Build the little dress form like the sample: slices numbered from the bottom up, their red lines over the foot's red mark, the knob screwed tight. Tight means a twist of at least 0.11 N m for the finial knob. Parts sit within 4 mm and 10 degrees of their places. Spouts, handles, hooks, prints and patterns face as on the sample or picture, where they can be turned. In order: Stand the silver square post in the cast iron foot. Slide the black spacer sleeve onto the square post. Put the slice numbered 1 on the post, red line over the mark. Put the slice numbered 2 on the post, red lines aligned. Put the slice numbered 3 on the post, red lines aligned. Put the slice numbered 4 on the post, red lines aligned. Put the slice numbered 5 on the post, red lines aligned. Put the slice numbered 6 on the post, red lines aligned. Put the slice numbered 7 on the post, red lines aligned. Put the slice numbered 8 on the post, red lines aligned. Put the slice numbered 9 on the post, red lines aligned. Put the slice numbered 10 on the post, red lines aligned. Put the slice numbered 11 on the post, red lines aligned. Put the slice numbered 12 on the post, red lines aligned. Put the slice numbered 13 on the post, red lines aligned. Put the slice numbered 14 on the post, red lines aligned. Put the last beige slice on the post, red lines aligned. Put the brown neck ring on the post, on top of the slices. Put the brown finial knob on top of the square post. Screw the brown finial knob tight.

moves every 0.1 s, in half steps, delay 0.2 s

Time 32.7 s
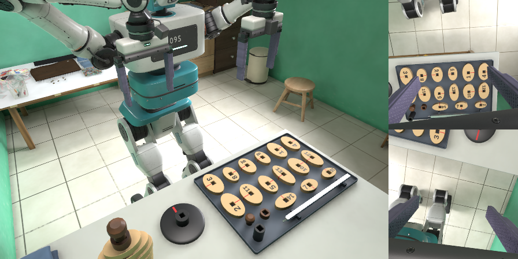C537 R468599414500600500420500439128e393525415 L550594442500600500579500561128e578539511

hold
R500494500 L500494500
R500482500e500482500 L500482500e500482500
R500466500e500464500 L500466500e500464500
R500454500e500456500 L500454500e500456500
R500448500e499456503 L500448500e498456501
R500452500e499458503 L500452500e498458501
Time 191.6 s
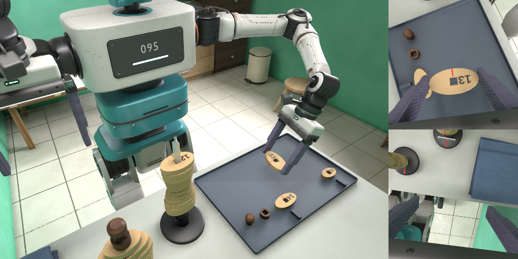C537 R433585336500600500416500445128e360523351 L560645392462592487470501595091e587566474

L436436471500536500500
L438436472501536502500
L441436473501536502500
L441436473500534500500
L441436473500534500500
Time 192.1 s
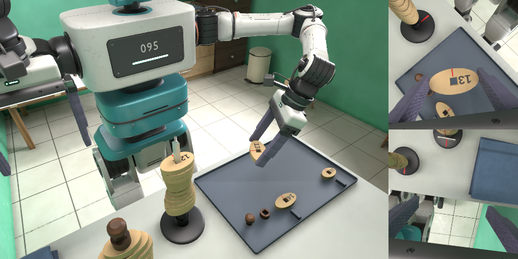C537 R433585336500600500416500445128e360523351 L542627384460592502504500600091e588559455

L441436473499536503500
L441438473499536503500e470466424
L443440472500536500500
L443440474500536500500
L443440474500534500500
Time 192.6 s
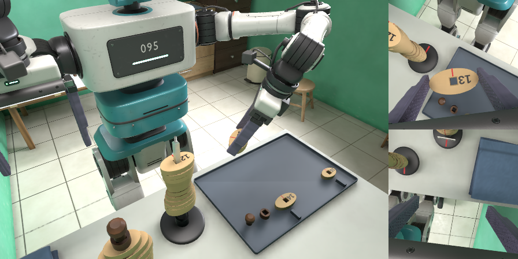C537 R433585336500600500416500445128e360523351 L524607375463591517541500591091e580549430

L445440473500534500500
L445440473500536500500
L442442470498536501500
L437450468498534501500e426468438
L429470465500528500500e421476440
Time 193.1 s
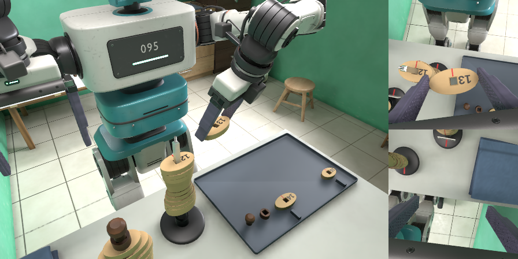C537 R433585336500600500416500445128e360523351 L510592369470591528567499574091e568543413

L424490463500522500500e420490443
L439500469500514500500
L461504480498506501500
L484504492498502501500
hold
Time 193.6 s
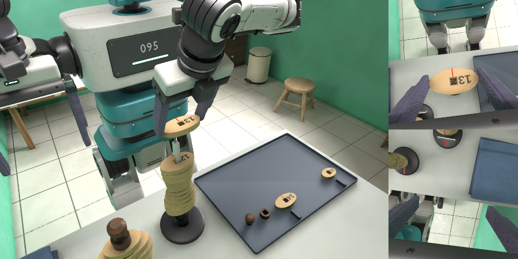C537 R433585336500600500416500445128e360523351 L491585359478591535584499555091e546538397

hold
hold
L499510498
L500520496500498500500
L500528496
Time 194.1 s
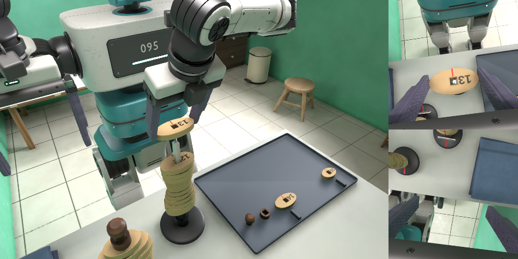C537 R433585336500600500416500445128e360523351 L490585358478591534584500554091e546538396

L499534498
L500542500
L500548500
L500554500
L500556500
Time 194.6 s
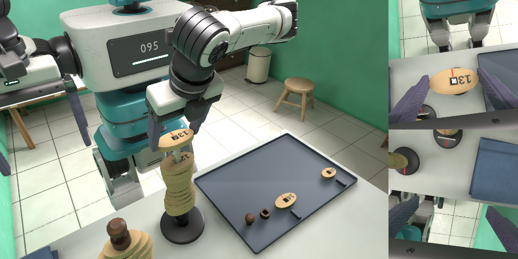C537 R433585336500600500416500445128e360523351 L490594357478591534584500555091e547543396

L500544500
L500526500500500500510
L500512500500500500509
hold
hold
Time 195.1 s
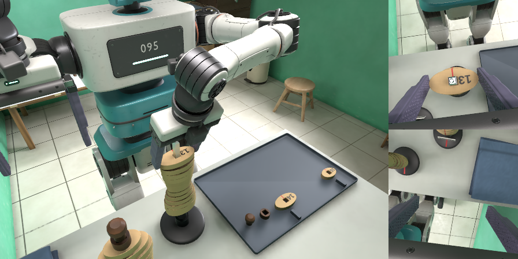C537 R433585336500600500416500445128e360523351 L490606358478591534584500555091e549549395

hold
hold
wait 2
L508492488
L520482474
L536476461e486486497
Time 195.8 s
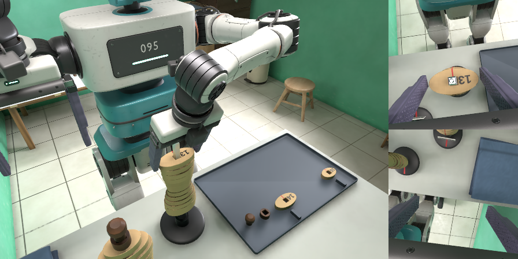C537 R433585336500600500416500445128e360523351 L490606357478591534584500555100e548549395

L554482458e488488497
L570512481
L580544510500500500489
L582562524
L581564529
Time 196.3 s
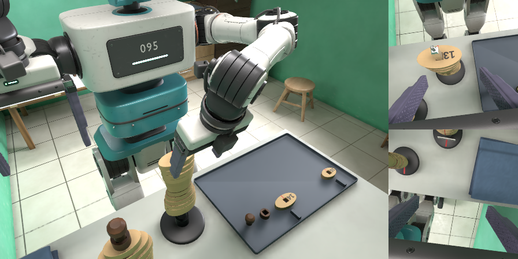C537 R433585336500600500416500445128e360523351 L504605350478591534584500555100e548548395

L580564529
L580564529
L580564529500502500500
L580564529e539520540
L582564531e535522537
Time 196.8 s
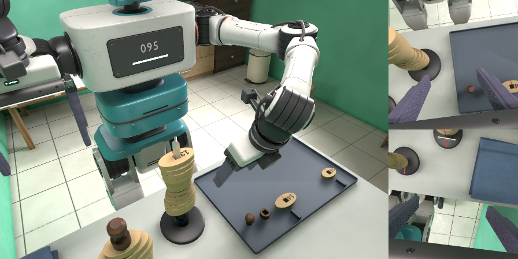C537 R433585336500600500416500445128e360523351 L526623358477591534584500555089e564558405

L581562529e531526537
L580564529
L580566529
L581564529499500498500
L580564529
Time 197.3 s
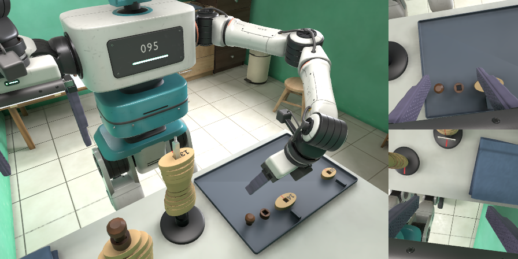C537 R433585336500600500416500445128e360523351 L549641367477591534584500554089e573565416

L569564525
L556562520
L534552514
L515538505
L504520500
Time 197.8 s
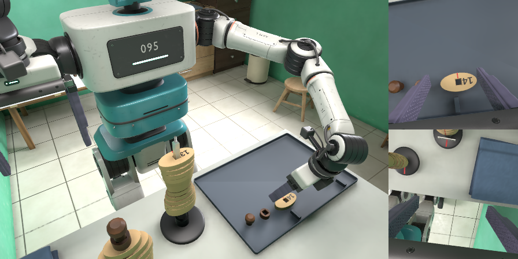C537 R433585336500600500416500445128e360523351 L567659374477591534584500554089e577573422

hold
hold
hold
hold
L499512498
L498522496
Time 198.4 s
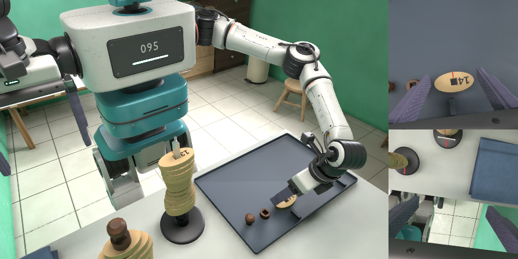C537 R433585336500600500416500445128e360523351 L568663374478591534584500554089e576576422

L499528498
L500526500
L500516500
hold
hold
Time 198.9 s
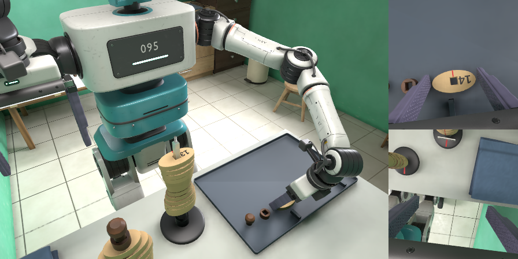C537 R433585336500600500416500445128e360523351 L568668374478591534584500554089e575579420

L500500500500500500460
L500500500500500500460
L500500500500500500460
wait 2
L498500501500500500490
L498496501500500500490
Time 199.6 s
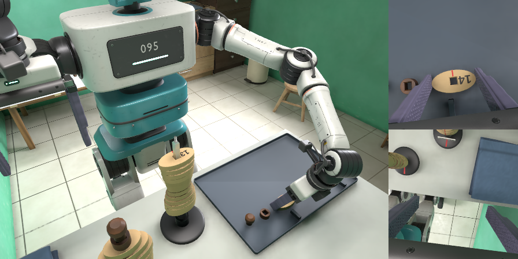C537 R433585336500600500416500445128e360523351 L568669374478591534584500554081e574579420

L500484500500500500490
L500464500
L491438499
L480416498
L465406495e510450504
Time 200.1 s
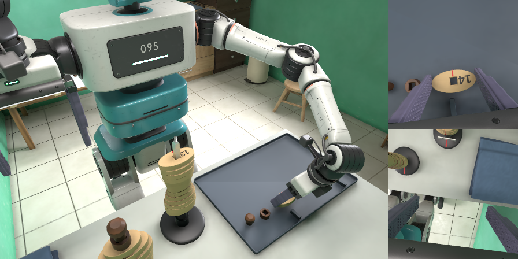C537 R433585336500600500416500445128e360523351 L568663374478591534584500554081e575577421

L455404491e504448500
L452406490
L450406490
L449410491
L446410490
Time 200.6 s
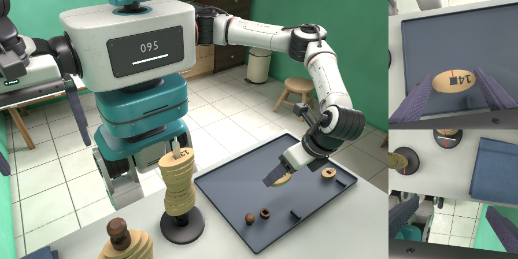C537 R433585336500600500416500445128e360523351 L556635372478592534584500554081e578562423

L439414489
L434418487
L429422486e477460475
L427426485e469446472
L422432485e463444470
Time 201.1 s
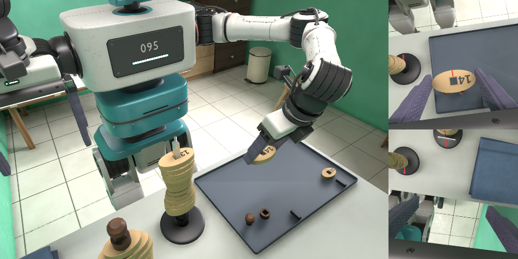C537 R433585336500600500416500445128e360523351 L540613369478592534584500554081e575554419

L419436484e461454469
L417438483e457466466
L414440482e453468466
L414442482e447466466
L412448483
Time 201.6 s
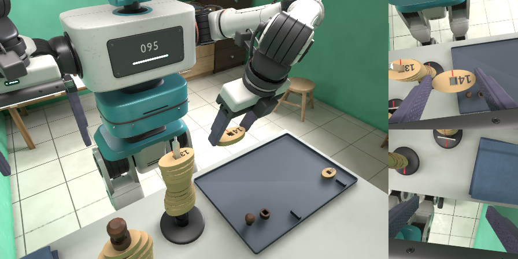C537 R433585336500600500416500445128e360523351 L518594364478591534584499554081e565541410

L408466482
L410486482
L431498486
L456504493
L479504496
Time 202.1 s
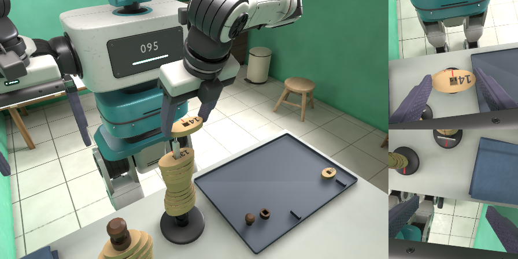C537 R433585336500600500416500445128e360523351 L492585359479591535584499554081e546534398

hold
hold
hold
L502512499
L501526497
L501534497
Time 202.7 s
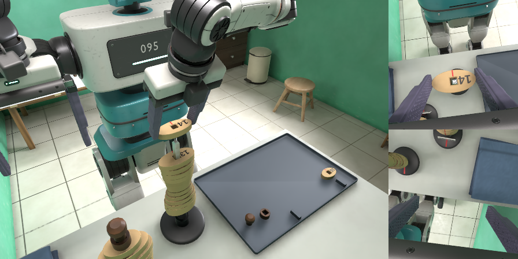C537 R433585336500600500416500445128e360523351 L490585358478591534584500554081e545535397

L500540500
L500550500e511518500
L500556500e508518499
L500548500
L500532500500500500510
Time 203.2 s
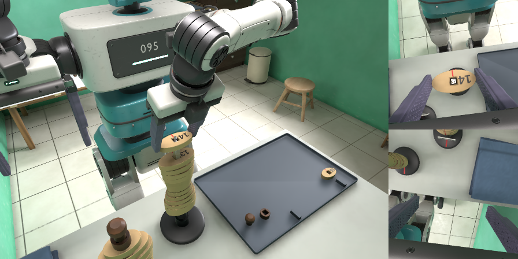C537 R433585336500600500416500445128e360523351 L490596358478591534584500554081e547539397

L500516500500500500509
hold
hold
hold
hold
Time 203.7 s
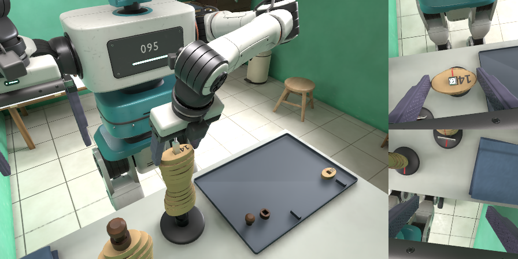C537 R433585336500600500416500445128e360523351 L490603358478591534584500554090e548543396

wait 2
L508490488
L520482474
L538476462500496500500
L556476459500490500500
L573500487501480502500
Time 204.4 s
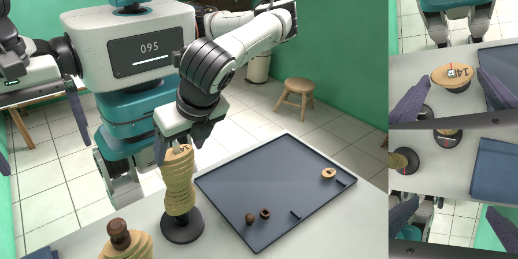C537 R433585336500600500416500445128e360523351 L493601354478591535584500554090e546542395

L582530520502472504460
L586542535502468504460e594516564
L586544540502466504460e589516571
L584544540503466501500e579522573
L585546538503468503500e566522574
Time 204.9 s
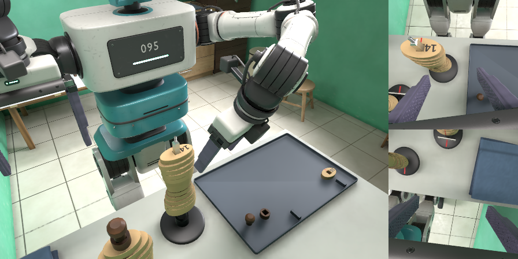C537 R434585336500600500416500445128e360523351 L514605356468590529569501573090e560545404

L585546538503468503472
L585544538503466503500
L586544540502466504500
L586544540501468502500
L585544538503468501500
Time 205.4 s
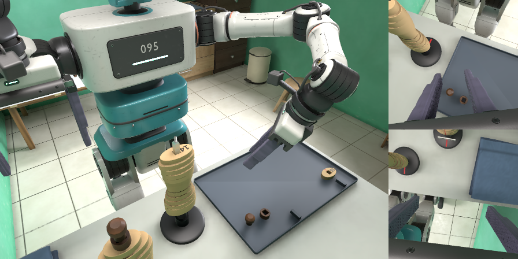C537 R433585336500600500416500445128e360523351 L538618367457588518541501591043e578551426

L585546538503468503500
L587546537502466504500e518518564
L587544537499466503500
L587544537501468502500
L588546539502468504500
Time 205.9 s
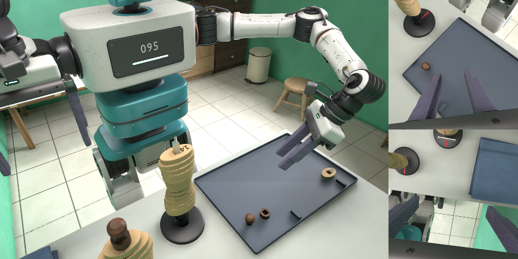C537 R433585336500600500416500445128e360523351 L562630378450587504510501599043e586558446

L587546537499466503500
L587544537499466503500
L588544539499468503500
L587544537501468502500
L589546536501466502500e499516509
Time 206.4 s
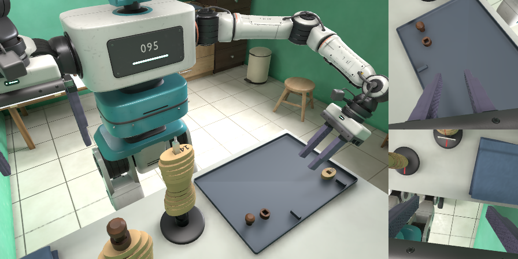C537 R433585336500600500416500445128e360523351 L586643388448585488478501598043e588565460

L587546537499466503500
L579548534499470503500
L566548529499476503500
L540544518500486500500
L518536506501494497500
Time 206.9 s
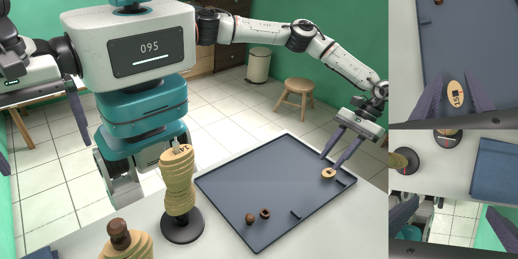C537 R433585336500600500416500445128e360523351 L609656399451583472450500587043e587572462

L504520500
hold
L500500500500500500500
hold
hold
L499512498500498500500
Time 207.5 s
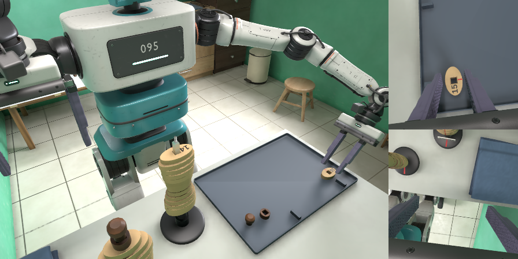C537 R433585336500600500416500445128e360523351 L613662400453583470446500584043e587577458

L499524498
L500530500
L500526500
L500518500
L500518500502500499460
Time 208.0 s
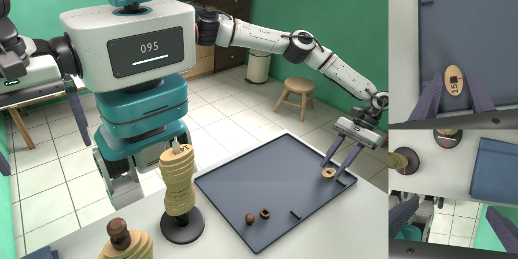C537 R433585336500600500416500445128e360523351 L613666400453583469445500584042e586579456

L500518500504500500460
L500518500504500500460
hold
L496512500503500501490
L497502499500500500495
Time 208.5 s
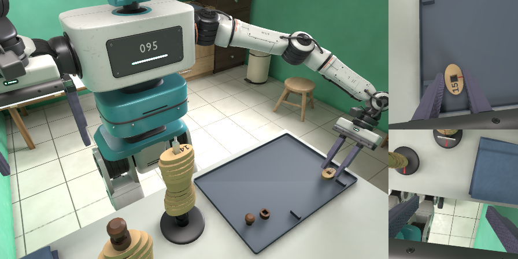C537 R433585336500600500416500445128e360523351 L613667400454583468445501584027e586580456

L500490500
L500474500
L490456498
L471438493
L447430483
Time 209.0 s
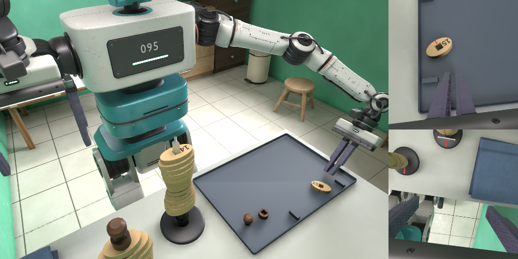C537 R433585336500600500416500445128e360523351 L613666400453583469445500584017e586579457

L429434476e501452558
L417442472
L413444469
L413442469
L414442471
